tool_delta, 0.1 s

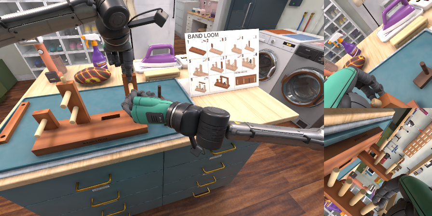R -58 241 333, -29 6 95, -94 15 -30, 30, tips 15 24 125, 23 69 126, 7 69 125, -10 40 66, -21 39 59. L -106 218 420, 1 100 1, 27 0 -96, 13, tips 15 -32 124, 25 -60 125, 4 -60 126, -10 -43 56, -22 -42 51. Base. Head -4 33. Camera 417, 1 65 76, 100 -1 0

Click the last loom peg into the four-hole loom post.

R498496512501500500501t500500500i500501501m500500501r500500501l501500499 L500506502499500500487t507460479i494526487m501519490r500500500l501501501 B500500500
